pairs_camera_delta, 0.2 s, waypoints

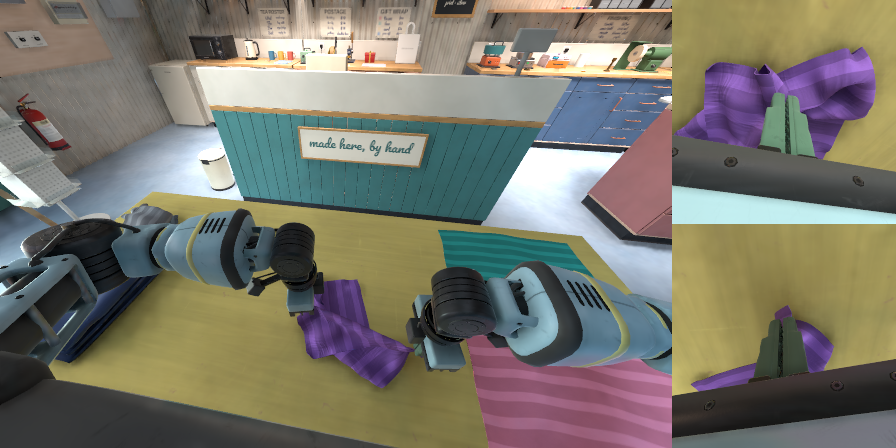R 171 252 453, 1 71 71, -2 71 -71, 2. L -69 191 525, 1 71 71, -8 -70 71, 2. Base. Head 9 43. Camera 1368, 0 -73 -68

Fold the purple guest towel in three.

R: position x=+3 y=+3 z=+21 rotation rx=-1.0 ry=-0.4 rz=+0.3 grip=-2 | L: position x=+4 y=-5 z=+33 rotation rx=-1.0 ry=-0.9 rz=-0.5 grip=-2
